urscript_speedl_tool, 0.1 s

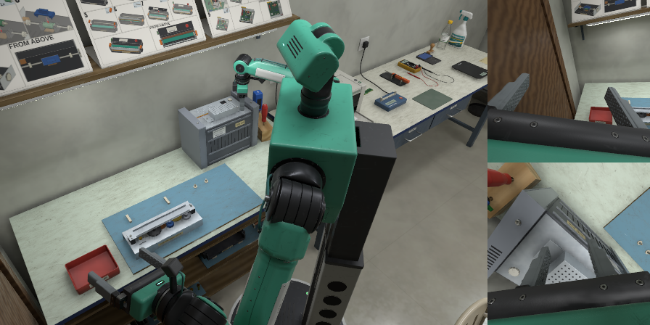R 13 994 1544, 0 100 1, 1 1 -100, 54. L -227 655 430, -80 7 59, 57 38 73, 110. Base. Camera 1278, 1 66 75, 100 -2 0

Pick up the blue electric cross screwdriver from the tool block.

speedl(in_tool([0.054, -0.208, 0.001, 0.00, 0.01, 1.15]), a=5) # right
rq_move(123) # right
speedl(in_tool([0.002, 0.002, 0.003, 0.00, 0.00, 0.00]), a=5) # left
rq_move(0) # left
set_base([0.000, 0.000, 0.00])
